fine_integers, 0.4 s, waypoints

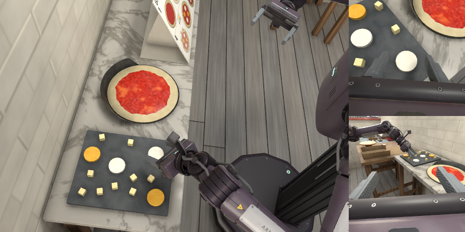R 340 -195 214, 24 97 -7, 97 -23 10, 110. L 524 295 65, 67 -30 -68, -41 -91 0, 68. Base. Camera 410 675 905, 12 -52 -85, -93 -37 9
33955,-19507,21366,-14015,-12152,-14120,11000,52384,29481,6520,26751,-5720,11697,6804,0,0,0

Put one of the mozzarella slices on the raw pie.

33948,-19513,21368,-14005,-12167,-14137,11000,52670,29189,5449,26752,-5723,11694,6804,-9,5,0
